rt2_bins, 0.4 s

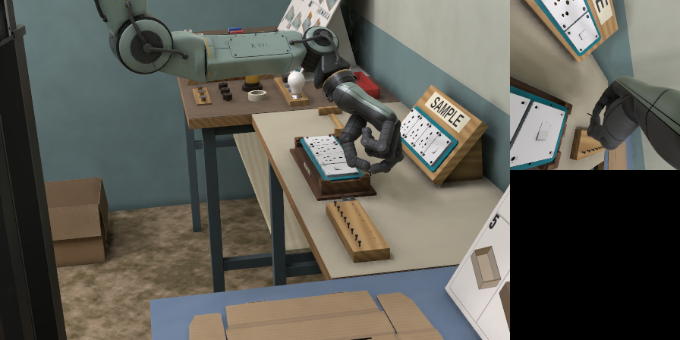R 578 45 63, -13 -56 -82, 98 -21 0, 0, tips 23 47 128, 25 65 131, 8 53 82, -14 50 73. Base. Camera 528 -1388 619, -10 93 -36, 99 9 -4

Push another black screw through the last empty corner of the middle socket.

0 128 149 117 102 133 204 255 128 128 128 128 128 128 128 128 128 128 128 128 128 128 128
